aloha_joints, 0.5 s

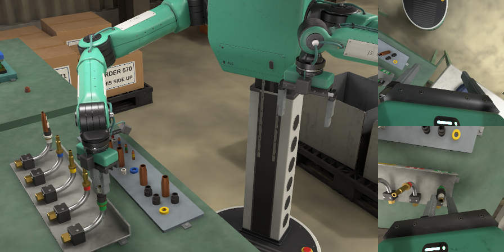R joints 78 22 -85 65 -101 85 -130, 730 -150 141, 0 0 -100, 13 99 0, 25. L joints 90 65 -76 131 99 -100 66, 426 282 331, 0 0 -100, 0 100 0, 110. Torso joints 738. Base. Camera 1501 606 884, -75 -47 -47, -52 85 -1
[1.567, 1.140, -1.333, 2.279, 1.721, -1.749, 1.153, 1.00, 1.354, 0.391, -1.491, 1.128, -1.755, 1.476, -2.274, 0.23, 0.738, 0.000, 0.000, 0.000]

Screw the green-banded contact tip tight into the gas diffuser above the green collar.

[1.567, 1.140, -1.333, 2.280, 1.721, -1.749, 1.154, 1.00, 1.386, 0.432, -1.479, 1.200, -1.736, 1.518, -2.246, 0.23, 0.739, 0.000, 0.000, 0.000]
